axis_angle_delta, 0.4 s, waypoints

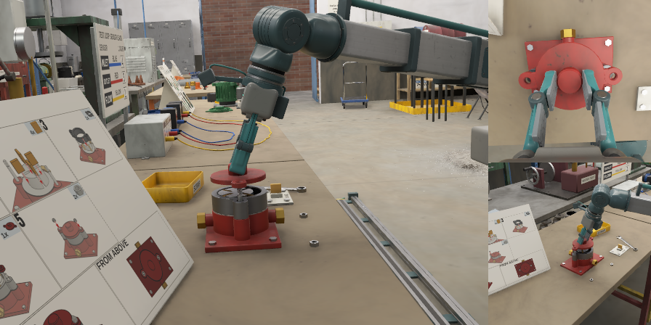R 788 359 124, 35 -1 -94, -5 -100 0, 31. Base. Camera 829 1253 302, -5 -98 -20, -100 7 -5

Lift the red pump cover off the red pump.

position: 3.2 -0.9 3.2; rotation: -0.21 -0.98 -0.03 0.1; gripper: 0.0
base: 0.0 0.0 0.0
